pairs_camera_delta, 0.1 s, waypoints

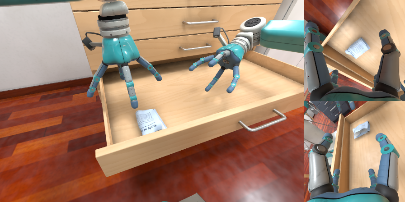R 180 -72 412, -69 71 -11, 29 41 86, 120, tips 0 -68 124, 67 0 124, 0 66 124, -67 0 124. L -63 -35 347, 7 80 60, -34 -55 76, 126, tips 0 74 123, 91 0 113, 0 -74 122, -89 0 114. Camera 606, 0 -77 -64

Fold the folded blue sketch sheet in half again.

R: position x=+8 y=-21 z=-17 rotation rx=-0.5 ry=+0.1 rz=+0.0 grip=+6 thumb thumb_x=+0 thumb_y=-3 thumb_z=+0 index index_x=+6 index_y=+0 index_z=-1 middle middle_x=+0 middle_y=+7 middle_z=-1 ring ring_x=-6 ring_y=+0 ring_z=-1 | L: position x=-8 y=-17 z=-22 rotation rx=-0.2 ry=+0.0 rz=+0.1 thumb thumb_x=+0 thumb_y=-1 thumb_z=+0 index index_x=+5 index_y=+0 index_z=-4 middle middle_x=+0 middle_y=+1 middle_z=+1 ring ring_x=-6 ring_y=+0 ring_z=-4
